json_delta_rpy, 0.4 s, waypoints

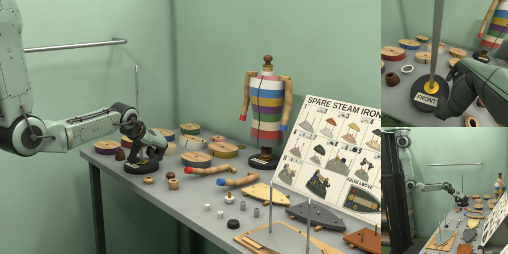R 521 288 42, -3 41 -91, 99 14 2, 32, tips 22 21 130, 22 91 131, 8 53 79, -13 50 70. Base. Camera -5 -1203 598, 41 87 -27, 90 -43 -2

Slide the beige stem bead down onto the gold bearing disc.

{"arm": {"position": {"x": 0.2, "y": -6.9, "z": 3.1}, "rotation": {"roll": -0.1, "pitch": 0.1, "yaw": -2.1}, "grip": 0.26, "thumb": {"thumb_x": 0.1, "thumb_y": 1.8, "thumb_z": -0.9}, "index": {"index_x": -0.6, "index_y": -0.3, "index_z": 0.0}, "middle": {"middle_x": 0.0, "middle_y": -0.7, "middle_z": 10.2}, "ring": {"ring_x": 0.0, "ring_y": -1.2, "ring_z": 8.9}}}
